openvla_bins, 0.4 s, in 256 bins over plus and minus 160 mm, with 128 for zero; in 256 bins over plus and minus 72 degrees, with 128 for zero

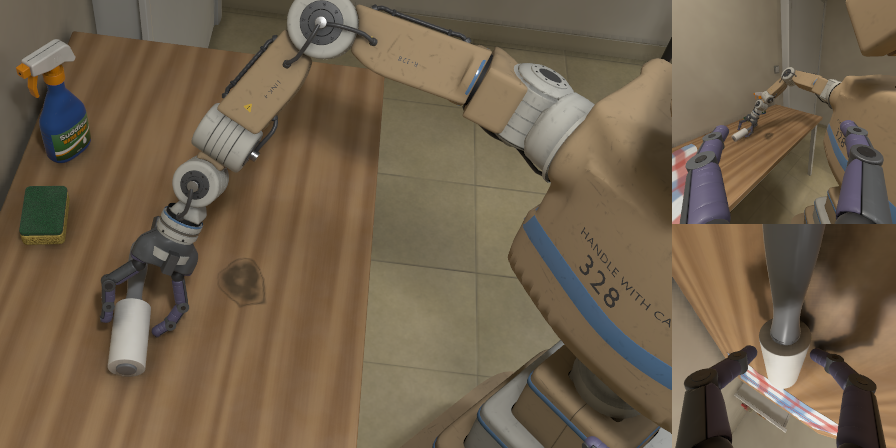R -292 140 1297, -45 85 26, 84 30 46, 62, tips 0 -40 146, 0 39 146. L 303 179 857, -56 -65 52, 83 -41 39, 126, tips 0 75 146, 0 -74 147. Camera 1173, 9 -60 -79

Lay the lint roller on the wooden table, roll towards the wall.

128 128 128 128 128 128 101 128 134 128 128 121 128 128 128 128 128 128 128 255 128 128 128 128 128 128
